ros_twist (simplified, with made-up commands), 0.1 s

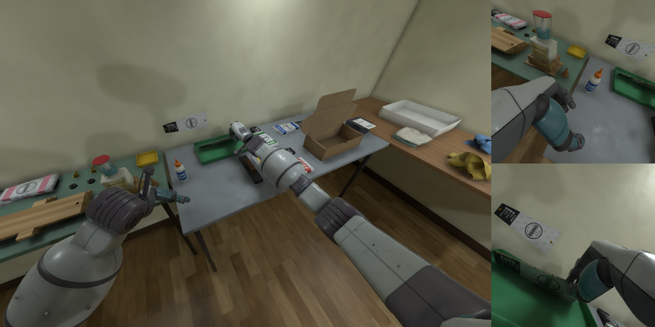R 1038 -27 77, 66 25 -71, 66 25 71, 0, tips 21 45 153, 30 64 155, 5 65 155. L 604 202 110, 36 -58 -73, -55 -76 33, 62, tips 21 -17 153, 30 -99 155, 5 -100 155. Camera 223 -9 623, 72 -8 -69, -11 -99 0

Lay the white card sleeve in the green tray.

right_twist: {linear: {x: -0.010, y: -0.002, z: -0.043}, angular: {x: -0.03, y: 0.09, z: 0.00}}
right_gripper: {position: 0.000}
right_thumb: {thumb_x: 0.000, thumb_y: 0.000, thumb_z: 0.000}
right_index: {index_x: 0.000, index_y: 0.000, index_z: 0.000}
right_middle: {middle_x: 0.000, middle_y: 0.000, middle_z: 0.000}
left_twist: {linear: {x: 0.000, y: -0.001, z: 0.000}, angular: {x: 0.00, y: 0.00, z: 0.00}}
left_gripper: {position: 0.063}
left_thumb: {thumb_x: 0.000, thumb_y: 0.000, thumb_z: 0.000}
left_index: {index_x: 0.000, index_y: 0.000, index_z: 0.000}
left_middle: {middle_x: 0.000, middle_y: 0.000, middle_z: 0.000}
